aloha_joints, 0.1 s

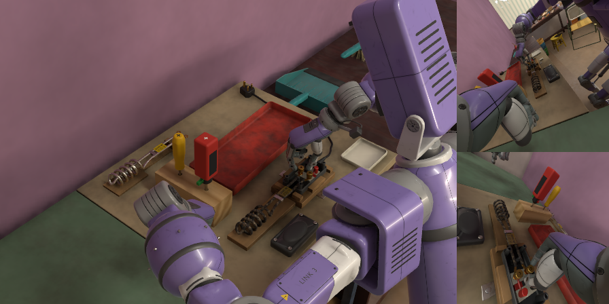R joints 114 51 -90 129 66 -55 31, 433 -49 905, -1 1 -100, 61 80 0, 11, tips 16 29 124, 15 64 125, 6 44 74, -10 40 66. L joints 109 106 -73 119 127 -73 -59, 329 359 982, 0 0 -100, -36 93 0, 0, tips 21 -44 80, 17 -46 124, 6 -44 75, -10 -40 66. Torso joints 375. Base. Camera -335 856 1926, 58 -50 -64, -64 -77 2
[1.905, 1.851, -1.280, 2.075, 2.208, -1.275, -1.029, 0.00, 0.021, -0.044, 0.080, 0.017, -0.046, 0.124, 0.006, -0.044, 0.075, -0.010, -0.040, 0.066, 1.983, 0.893, -1.571, 2.243, 1.151, -0.963, 0.533, 0.11, 0.016, 0.029, 0.124, 0.015, 0.064, 0.125, 0.006, 0.044, 0.074, -0.010, 0.040, 0.066, 0.375, 0.000, 0.000, 0.000]

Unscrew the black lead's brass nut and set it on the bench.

[1.905, 1.851, -1.280, 2.076, 2.207, -1.274, -1.029, 0.00, 0.021, -0.044, 0.080, 0.017, -0.047, 0.125, 0.006, -0.044, 0.075, -0.010, -0.040, 0.067, 1.982, 0.892, -1.571, 2.243, 1.145, -0.969, 0.545, 0.11, 0.015, 0.029, 0.124, 0.015, 0.064, 0.125, 0.006, 0.044, 0.074, -0.010, 0.040, 0.065, 0.375, 0.000, 0.000, 0.000]
